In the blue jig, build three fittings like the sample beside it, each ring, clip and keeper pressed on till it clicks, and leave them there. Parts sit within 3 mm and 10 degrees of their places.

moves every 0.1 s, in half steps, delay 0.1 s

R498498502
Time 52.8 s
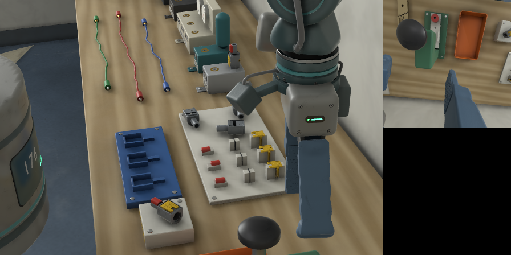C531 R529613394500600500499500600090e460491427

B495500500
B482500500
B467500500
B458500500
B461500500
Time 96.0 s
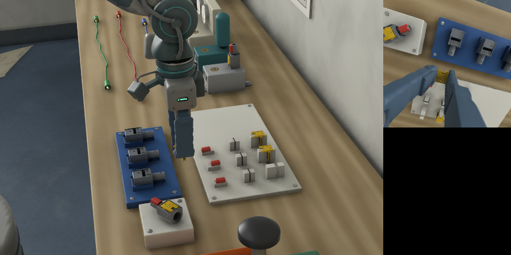C531 R487653481500600501482499598020e408538465

R432512493
R458516495
R480516498
R492508500
hold
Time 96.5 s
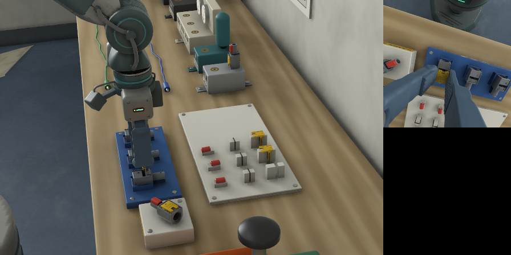C531 R472656480499600502482498598020e397535463

hold
hold
hold
R500504498
R500510498500498498500
R498512498
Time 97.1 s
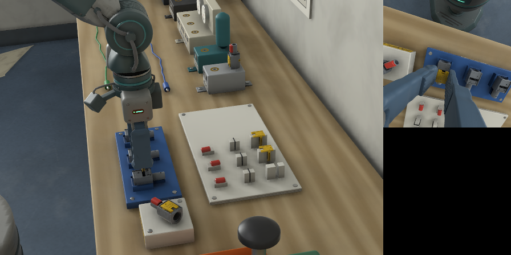C531 R472657480499600502482498598020e398535463

R496508500
R496504500
hold
R498500498
R498502498
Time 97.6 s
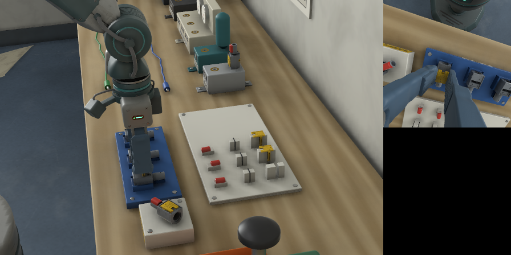C531 R471659480500600502481498598020e399536463

hold
R498500500
hold
hold
hold
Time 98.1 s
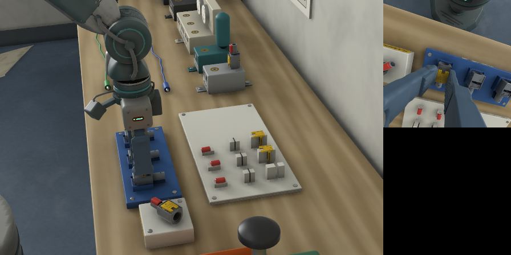C531 R471660480500600502481498598020e399536463

R500504500
R500508500500500500510
R498506500500500500507
hold
hold
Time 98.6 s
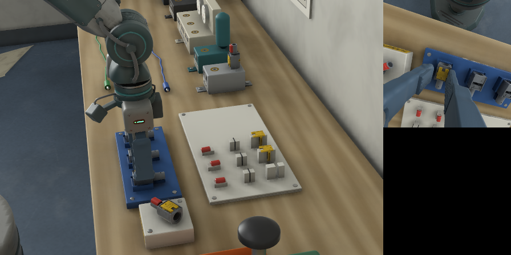C531 R472661480500600502481498598027e400536463

hold
R500496500
R500492500
R500492488498502500500
R502494478496502502500
R502502480
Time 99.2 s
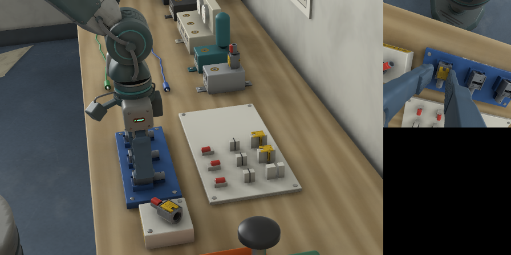C531 R472660480500600501481499598027e400536463

R500508492
R498514498
R498518500
R498524500
R496530500
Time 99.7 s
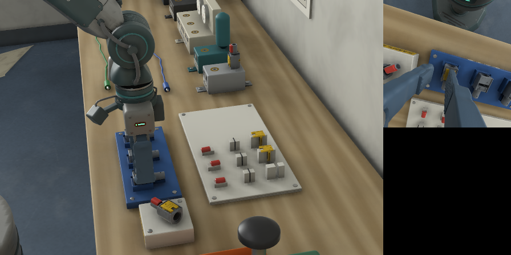C531 R472661477499600500482500598027e401536463

hold
R498530500
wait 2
R498514500
R498498500
R498490500
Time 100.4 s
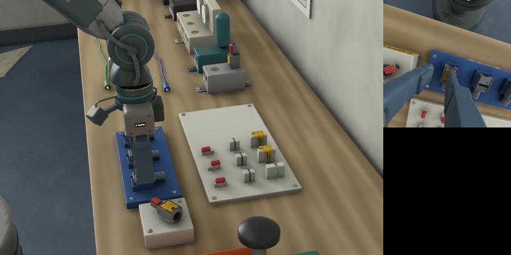C531 R472661477499600500482500598027e401536463

R502482502500500500504
R528474511
R560472523
R585482532
R597492538
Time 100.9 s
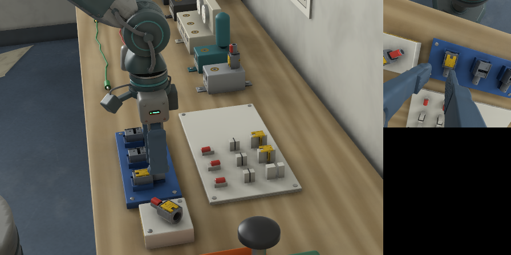C531 R480657480499600500482500598031e404537464

R601498538
R601498540500500498500
R601498538
R601498538
R601500538
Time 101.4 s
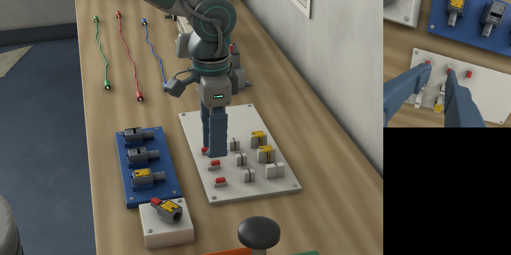C531 R507657490498600500482500598031e424545470

R599500538
R583504532
R562506523
R538510515
R520510506
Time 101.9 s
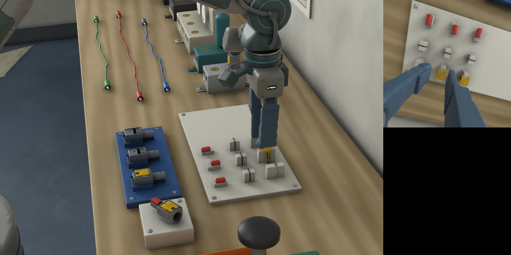C531 R528658498498600500482500598031e442558475

R506506502
hold
R498498498
hold
hold
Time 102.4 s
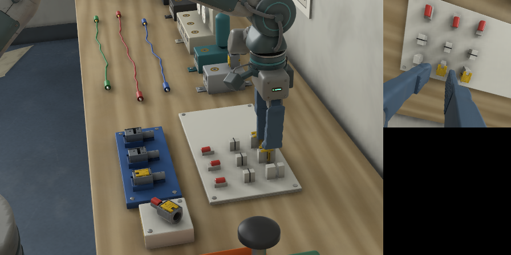C531 R530660499499600500482500598031e444560476

hold
R496506500
R496516500
R496524498
R498524496
R498518496
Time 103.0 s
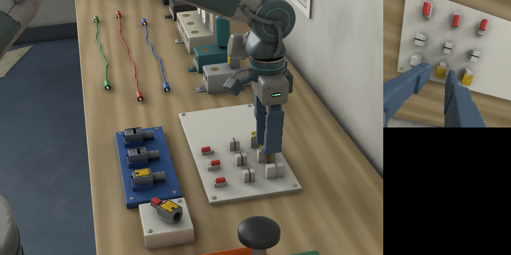C531 R529663499499600500482500598031e445561476

R498508496
R498502496
hold
hold
R498496500500500500469
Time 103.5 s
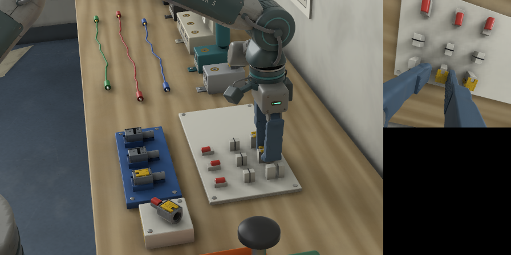C531 R529666498499600500482500598031e446561476

hold
hold
hold
hold
hold
hold
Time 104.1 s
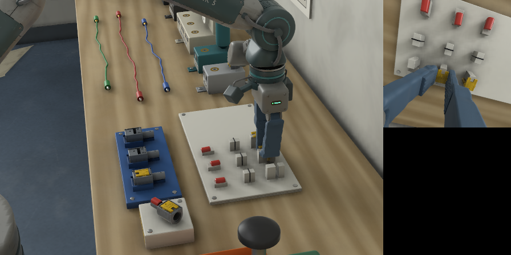C531 R529666498499600500482500598020e446562476

hold
R498486498
R498472498
R498458498
R494452498
R468450499
R438454501
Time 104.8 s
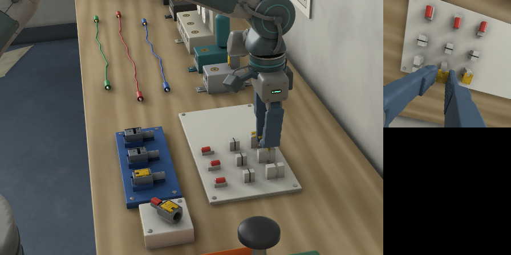C531 R529659498499600500482500598020e444559476

R408468500
R392486498502500500500
R384496498
R384496500
R384496500
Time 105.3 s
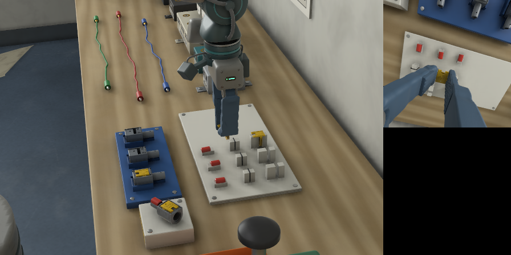C531 R507653498500600501482499598020e425546473

R384498500502502502500
R384498500
R388498500
R406504500
R430512499
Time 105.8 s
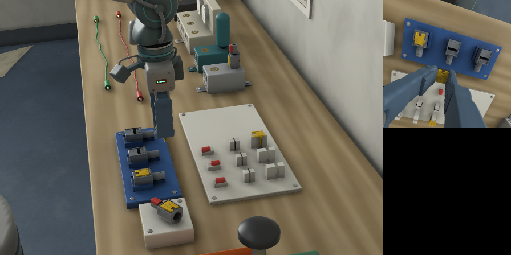C531 R478653499500600501483499599020e403537468

R460516499
R480516500502500502500
R492510500
hold
hold
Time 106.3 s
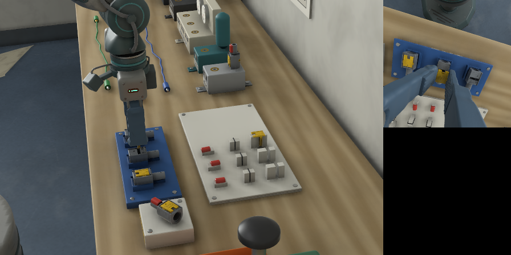C531 R468657499499600502483498598020e398536467

hold
hold
R498502498
R498508498500498502500
R498510498
R500508500
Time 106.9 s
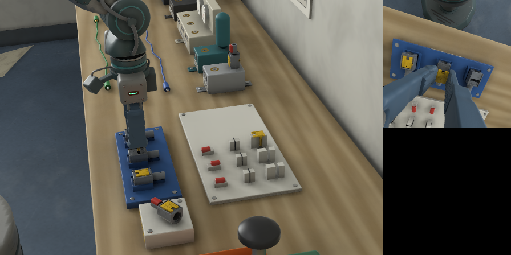C531 R468658499498600502482498598020e399536467

R496504498
R494502498
R496502498
hold
R500502500
